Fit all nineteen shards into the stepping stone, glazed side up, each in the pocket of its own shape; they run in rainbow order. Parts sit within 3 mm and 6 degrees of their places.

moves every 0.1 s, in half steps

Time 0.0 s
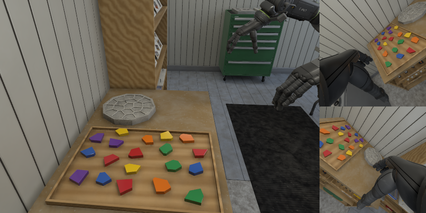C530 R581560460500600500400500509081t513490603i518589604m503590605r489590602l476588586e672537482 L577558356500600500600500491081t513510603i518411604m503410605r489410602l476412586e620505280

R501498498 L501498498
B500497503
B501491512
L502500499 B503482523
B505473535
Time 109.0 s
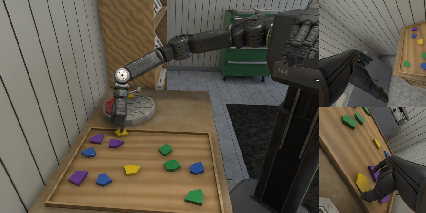C530 R459630439481598497515500401037t512506605i513573605m505537562r491534555l482533550e528563492 L572534363500600500577500563081t513510603i518411604m503410605r489410602l476412586e660481339

Rt500507500i500493500m500500499r500500499l500500499
Rt500499500i499500500m500499500r501500500l500500501
Rt500500499i500501500
R506498500500504500500t500498500m500500501l500500501
R506498498500512500500
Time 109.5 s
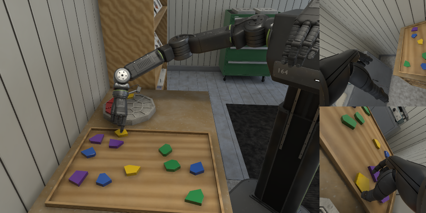C530 R459630439481598497514500401034t512507604i513571606m505536563r492534555l482533550e528563492 L572534363500600500577500563081t513510603i518411604m503410605r489410602l476412586e660481339

R506498498501526498500
R505496496501540496500
R505496496500556492500
R503496495499570490500
R503498495497580490500
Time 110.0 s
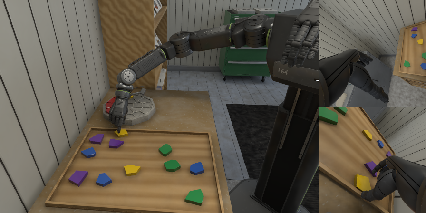C530 R459631439486599503485500401034t512507605i513572606m505537563r492534555l482533550e529561496 L572534363500600500577500563081t513510603i518411604m503410605r489410602l476412586e660481339

R505496494497584490500e494482500
R506496494495586489500
R505496494493586490500
R505498494491584492500
R503500495491582492500
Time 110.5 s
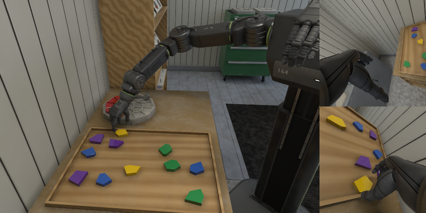C530 R459630438497600505428501431034t512507605i513572606m505537563r492534555l482533550e529556499 L572534363500600500577500563081t513510603i518411604m503410605r489410602l476412586e660481339

R503498497491574497500
R503498497493562496500
R504498499496544499500
R506500498498526499500
R506502500498514501500
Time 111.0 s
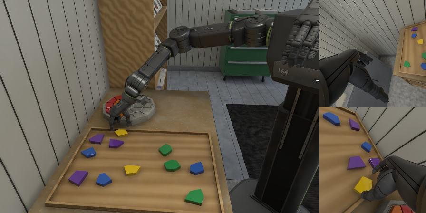C530 R458630437500600501408501461034t512507605i513572606m505537563r492534555l482533550e529557498 L572534363500600500577500563081t513510603i518411604m503410605r489410602l476412586e660481339

hold
R506500500500502500500
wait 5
R508500498
hold
hold
hold
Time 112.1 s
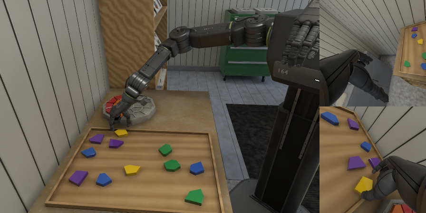C530 R458631437500600501407501462034t512507605i513572606m505537563r492534555l482533550e529557498 L572534363500600500577500563081t513510603i518411604m503410605r489410602l476412586e660481339

R508514500
R508530500
R508538500
R508534500
R508522500
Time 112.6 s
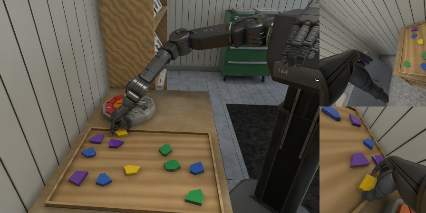C530 R459636437500600501407501462034t512507605i513572606m505537563r492534555l482533550e529559497 L572534363500600500577500563081t513510603i518411604m503410605r489410602l476412586e660481339

R508514500
hold
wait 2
R506500500t500503500i500498500
Rt500505500i500496500
Ri500496500
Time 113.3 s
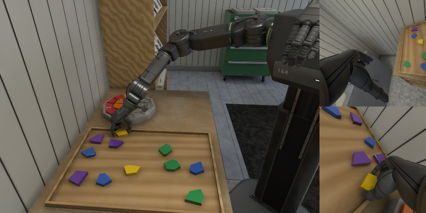C530 R459637437500600501407501462031t513509605i513570606m505537563r492534555l482533550e529560496 L572534363500600500577500563081t513510603i518411604m503410605r489410602l476412586e660481339

Rt500504500i500496500
Rt500504500i500495500
Rt500504500i500495500
Rt500500499i500499500
Rt500505499i500495499m500500499l500500499
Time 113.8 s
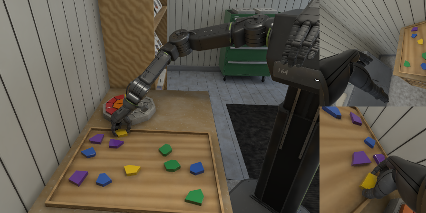C530 R459637437500600501407501462026t513512605i513566606m505537563r492534555l482533550e529560496 L572534363500600500577500563081t513510603i518411604m503410605r489410602l476412586e660481339

Rt501511498i501490498m500500497r499500497l500500498
Rt501514498i501487497l501500498
Ri501488498m500500497l501500498
Rt500515498i501487498m500500497r500500498l501500498
Rr500500498
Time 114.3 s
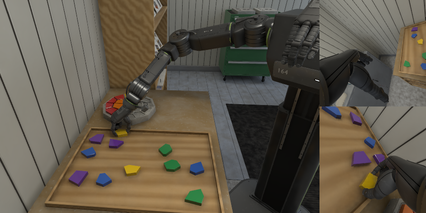C530 R459637437500600501407501462024t513514604i512564605m505537559r491534552l482533548e529560496 L572534363500600500577500563081t513510603i518411604m503410605r489410602l476412586e660481339

Rm500500497r500500498l500500498
Rt501513498i502486498r500500498l500500498
hold
Rm500500498r500501498l500501498
hold
hold
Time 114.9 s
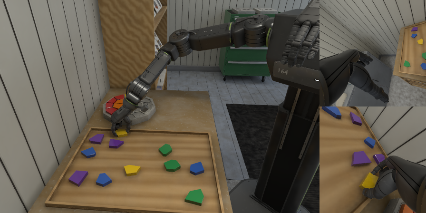C530 R459637437500600501407500462024t513514604i513565605m505537555r492535549l482534544e529560496 L572534363500600500577500563081t513510603i518411604m503410605r489410602l476412586e660481339

R506488500m500501498r500501498l500501499
R508476498e492490488
R515462493500506500500e494486494
R527456485500514500500
R548464471500530500500
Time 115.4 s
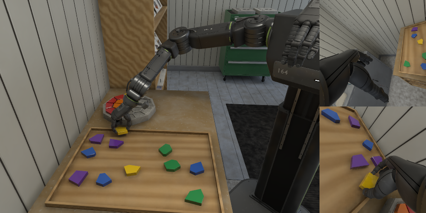C530 R460633436500600500406500465024t513514604i513565605m505538553r492535547l482535543e529557498 L572534363500600500577500563081t513510603i518411604m503410605r489410602l476412586e660481339

R568478454500546500500
R585490443500558500500
R591496436500564500500
R583504443502558499500
R568514454502546499500
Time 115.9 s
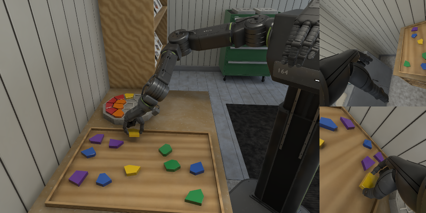C530 R475630426501600500400501502024t513514604i513565605m505538553r492535547l482535543e527560493 L572534363500600500577500564081t513510603i518411604m503410605r489410602l476412586e660481339

R544518472502528499500
R525518486500514500500
hold
hold
hold
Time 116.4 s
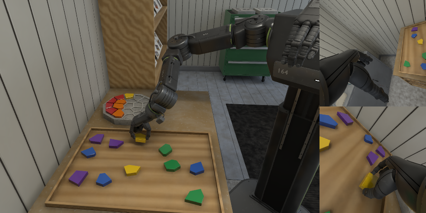C530 R480633422501600500401501514024t513514604i513565605m505538553r492535547l482535543e527563488 L572534363500600500577500563081t513510603i518411604m503410605r489410602l476412586e660481339

hold
R506508500502496501500
R508516500502494501500
R508522500501494502500
R506522500
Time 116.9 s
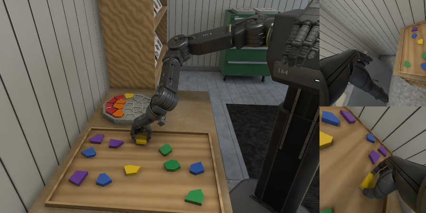C530 R481635422500600501401500512024t513514604i513565605m505538553r492535547l482535543e527564488 L572534363500600500577500563081t513510603i518411604m503410605r489410602l476412586e660481339

R504518501
R504514501
hold
hold
hold
Rt501510498i500489498r500501500l500500499
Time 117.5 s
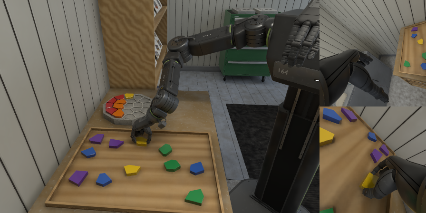C530 R481638422500600501401500511024t513514604i513565605m505538553r492535547l482535543e527565488 L572534363500600500577500563081t513510603i518411604m503410605r489410602l476412586e660481339

R504502499t500503500i500496500r500501500l500500499
R504500499t500499500i500501500r500499500l500500501
R504496499t500499500i501502500r500499500l500500501
R504486501t500498500i501502500e496492493
R504474501500498500500t500498500i500502500
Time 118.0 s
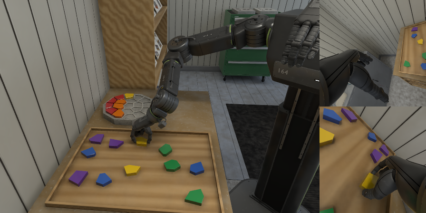C530 R481637422500600501401500511028t513512604i513567605m505538553r492535547l481535544e527565487 L572534363500600500577500563081t513510603i518411604m503410605r489410602l476412586e660481339

R504464501500494500500t500495500i500505500m500500501r500500501l501500501
R504462501500486500500t500494500i499506500m500499504r500498502l501499502
R504470501500472500500m500498506r500499505
R502482501500460500500m500499506l501498503
R502492501500444500500m500500505r500500503
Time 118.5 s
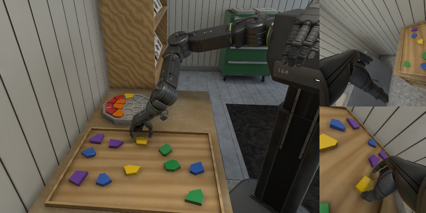C530 R481631422500600500400500498036t512506604i512573606m505536559r492534551l482534546e527560492 L572534363500600500577500563081t513510603i518411604m503410605r489410602l476412586e660481339

R503498503500432500500r500500502l500498503
R503500503500422500500m500500502r500500502l500500501
R505500503500418500500l500500502
R505498503500418500500r500500502
R505498503499418498500
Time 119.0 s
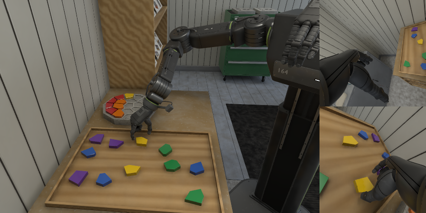C530 R481631423500600501415501447037t513505604i512573605m505536562r492534554l482532549e530557499 L572534363500600500577500563081t513510603i518411604m503410605r489410602l476412586e660481339

R505500503498420499500e496482499
R504498501498424499500
R504498501498434501500
R504496501498446501500
R506498498498462501500
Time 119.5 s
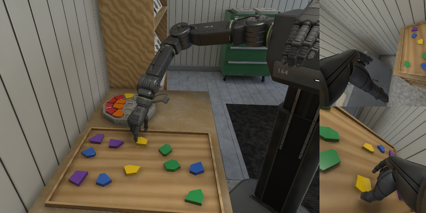C530 R481631423500600501449501414037t513505604i512573605m505536562r492534555l482532550e530553501 L572534363500600500577500563081t513510603i518411604m503410605r489410602l476412586e660481339

R508498498498478501500
R508500498500488500500
hold
hold
hold
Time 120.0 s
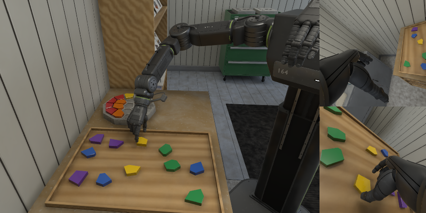C530 R480631423500600500461500408037t513505604i512573605m505536562r492534555l482532550e529554500 L572534363500600500577500563081t513510603i518411604m503410605r489410602l476412586e660481339

R508498500
hold
R508506500501502502500t500505500i500496500
R510522497
R510534497500504500500t500505500i500496500
R510536497t500504500i500495500
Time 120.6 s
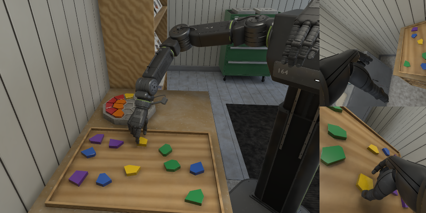C530 R481634423500600500460500408030t513510604i512569605m505536562r492534555l482532550e529555499 L572534363500600500577500563081t513510603i518411604m503410605r489410602l476412586e660481339

R508528500t500504500
R508516500i500495500
Rt500504500i500495500
R508502498t500504500i500494500
Rt500504500i500494500
Rt500501500i500497500
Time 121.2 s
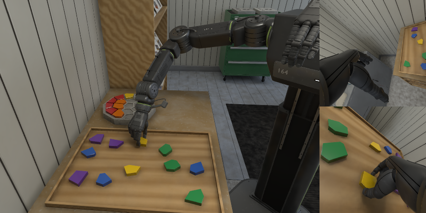C530 R481637423500600500460500409022t513514605i512562606m506536562r492534555l482532550e529557498 L572534363500600500577500563081t513510603i518411604m503410605r489410602l476412586e660481339

Rt500506499i501493498m500500499r500500499
R508500500t501511498i502489497m500500497r500500497l500500498
Rt501513498i502488497l501500498
Rt500514498i501488498m500500497
Ri501487498m500500497r500500498l501501498
Ri501487497r500500498
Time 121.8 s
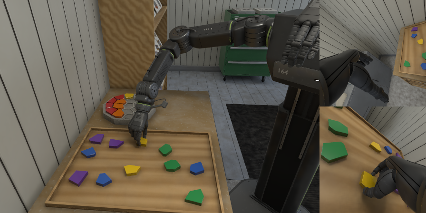C530 R481637423500600500459500409020t513516604i513561606m506536557r492534552l483533547e529557498 L572534363500600500577500563081t513510603i518411604m503410605r489410602l476412586e660481339

Rt501513498i502486497m500500497r500500498l500500498
R506500498r500500498l500500498
Rt501514497m500500498r500500498
Rm500500498r500500498l500501498
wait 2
R506486500m500501499r499501499l500501499
R506474500
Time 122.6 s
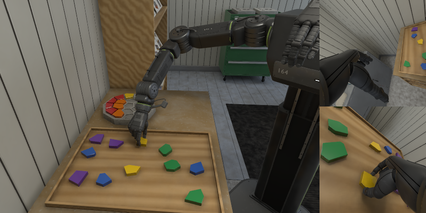C530 R481637423500600500459500409020t513516604i513561605m506537553r492534548l482534544e529557498 L572534363500600500577500563081t513510603i518411604m503410605r489410602l476412586e660481339

R506456505501506502500
R504444513501514502500
R499440532499530502500r500501499
R496448547499546502500
R491464566499564502500
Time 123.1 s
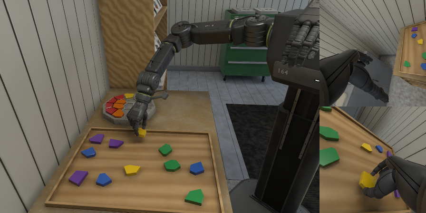C530 R479627428499600499447499415021t513516604i513561605m506537553r491535547l482535543e532552505 L572534363500600500577500563081t513510603i518411604m503410605r489410602l476412586e660481339

R487482579497578503500
R485492588497586503500
R484498591495590506500
R484498591498590507500
R484500593498590507500
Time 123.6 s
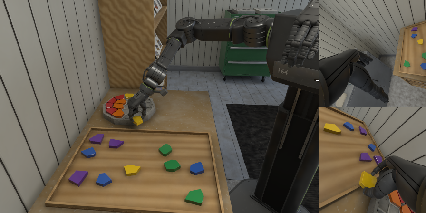C530 R475625445497600499409496459021t513516604i513561605m506537553r491535547l482535543e538550514 L572534363500600500577500563081t513510603i518411604m503410605r489410602l476412586e660481339

R483498593498592507500
R484500593500592506500
R483500593502592506500
R484500593502590506500t502514498r500501500
R484500593502592506500e480506477
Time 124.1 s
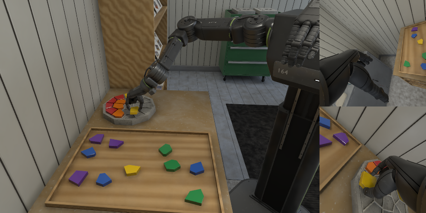C530 R471625465492600502403492522021t513516604i513561605m506537553r491535547l482535543e539549516 L572534363500600500577500563081t513510603i518411604m503410605r489410602l476412586e660481339

R484502593504592505500
R484500593506592505500
R484500591505590503500
R486502584504584501500e467512454
R489502579504580501500e457492442
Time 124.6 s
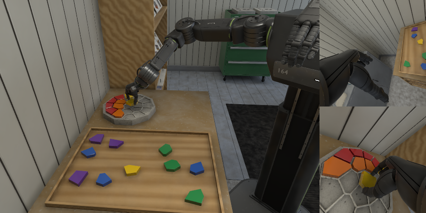C530 R466625484493599509436489576021t514516605i513561605m506537553r492536547l482535543e536550512 L572534363500600500577500563081t513510603i518411604m503410605r489410602l476412586e660481339

R489500574504576501500e452478431
R487494573505574503500e452472425
R488492569505566503500e453480422
R492498555505552503500
R495502537502536501500
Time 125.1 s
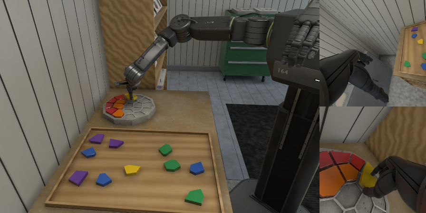C530 R463626499497599514480486597021t514516605i513561605m506537553r492536547l482535543e529546502 L572534363500600500577500563081t513510603i518411604m503410605r489410602l476412586e660481339

R502508520502520499500
R505506509502510499500
R507504502
hold
hold
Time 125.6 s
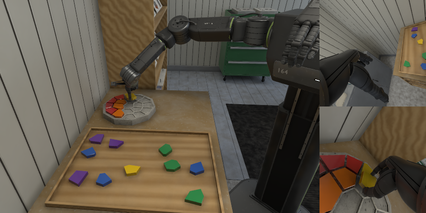C530 R462627501499599515489485598021t514516605i513561605m506537553r492536547l482535543e528546499 L572534363500600500577500563081t513510603i518411604m503410605r489410602l476412586e660481339

hold
R508504500501498502500
R510510497499494502500
R510516499
R508516500
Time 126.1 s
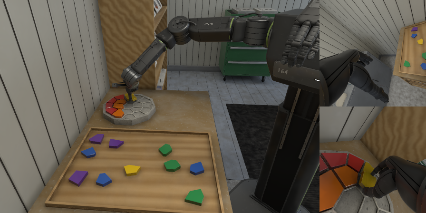C530 R463629501497599514486485598021t514516605i513561605m506537553r492536547l482535543e528547499 L572534363500600500577500563081t513510603i518411604m503410605r489410602l476412586e660481339

R508514500
R506508500
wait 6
R508496500
hold
hold
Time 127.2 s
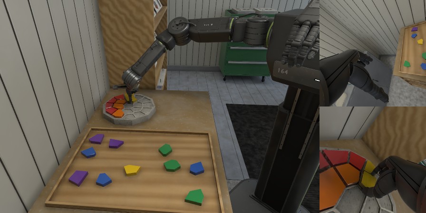C530 R463631501497599514486486598021t514516605i513561605m506537553r492536547l482535543e528548498 L572534363500600500577500563081t513510603i518411604m503410605r489410602l476412586e660481339

hold
Rt500510498i500490498
R506498500t500504499i500497499
Rt500499500i500501500
R506494500t500499500i501501500
R507482502t500498500i501502500
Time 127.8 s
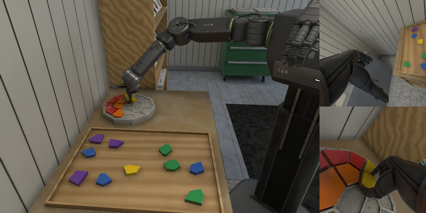C530 R463631501497599514486486598023t514514605i513563605m506537553r492536547l482535543e528548498 L572534363500600500577500563081t513510603i518411604m503410605r489410602l476412586e660481339

R508470500t500498500i500502500
R508452491500498500500t500495500i500506500m500500501r500499501l500500501e496484493
R510440478498494501500t500494500i500507500m500499505r500499504l501498502e493464490 Le469500507
R512434457494490500500t499496500m500498506r500499503l500499504e492450480
R516434436489486497500i499503500m500499506r500499506l500499503e490440476
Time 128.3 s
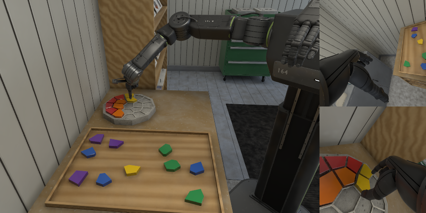C530 R463622498496599513483487598032t513508605i513570605m506536557r492535550l482533545e529542501 L572534363500600500577500564081t513510603i518411604m503410605r489410602l476412586e660481339

R520448414486482496500m500500505r500499504e489452470
R523464403486480494500r500499504l500500501
R523482405486480494500r500500502l500500501
R520492421488482493500l500500501
R515498445491488497500r500500501l500500501
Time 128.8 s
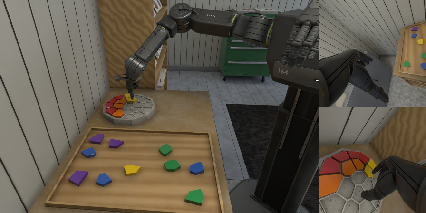C530 R466615479499600503470497595033t513508605i512571605m506536562r492534555l482533547e528534498 L572534363500600500577500563081t513510603i518411604m503410605r489410602l476412586e660481339

R511500467l500500501
R508498485498498499500l500500501
R506498494m500500501l501500502
hold
hold
